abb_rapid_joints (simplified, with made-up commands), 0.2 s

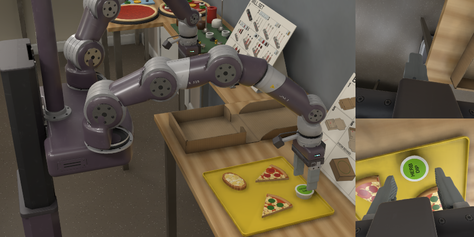R joints 15 64 2 59 0 53 -15, 591 -332 1003, 2 -1 -100, 0 -100 1, 66. L joints 20 29 21 90 0 40 -20, 457 332 1064, 0 0 -100, -1 -100 0, 0. Torso joints 833. Base. Camera -118 -1418 1896, 25 84 -49, 96 -30 -1
T_ROB_R: MoveAbsJ [15.1,64.0,2.4,59.4,0.0,52.7,-15.1], v10, fine, tool0;
T_ROB_R: g_MoveTo 65.5;
T_ROB_L: MoveAbsJ [19.9,28.7,20.6,90.5,-0.2,40.2,-20.2], v10, fine, tool0;
T_ROB_L: g_MoveTo 0.0;
Set_torso [832.6];
Set_base [0.0,0.0,0.0];

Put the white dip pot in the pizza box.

T_ROB_R: MoveAbsJ [15.0,67.7,2.9,56.9,0.5,49.7,-15.3], v150, fine, tool0;
T_ROB_L: g_MoveTo 0.3;
Set_base [-0.1,0.0,0.0];
